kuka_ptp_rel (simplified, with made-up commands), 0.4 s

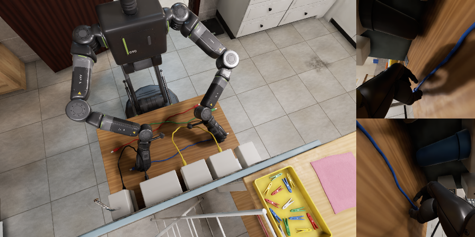R joints 76 25 -102 82 28 -79 64, 577 -197 15, 2 -52 -86, 100 1 2, 12, tips 15 28 124, 16 67 125, 7 43 74, -10 40 66, -21 39 60. L joints 66 37 -87 86 20 -76 53, 577 279 15, 2 52 -85, -100 0 -2, 11, tips 15 -28 124, 15 -65 126, 6 -44 74, -10 -40 66, -22 -39 59. Torso joints 292. Base. Camera 777 -79 1048, -35 15 -93, 35 94 2

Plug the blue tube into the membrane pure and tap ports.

R: PTP_REL {A1 -0.40, A2 -0.34, A3 -0.04, A4 -0.90, A5 -0.16, A6 0.54, A7 -0.07}
R: GRIP(3.8)
R: SET_thumb({thumb_x -0.3, thumb_y 3.4, thumb_z 0.0})
R: SET_index({index_x 0.1, index_y -4.5, index_z 0.1})
L: PTP_REL {A1 -0.24, A2 -0.38, A3 -0.04, A4 -0.82, A5 -0.12, A6 0.47, A7 -0.02}
L: GRIP(2.2)
L: SET_thumb({thumb_x -0.3, thumb_y -3.3, thumb_z 0.1})
L: SET_index({index_x 1.1, index_y 6.8, index_z 0.2})
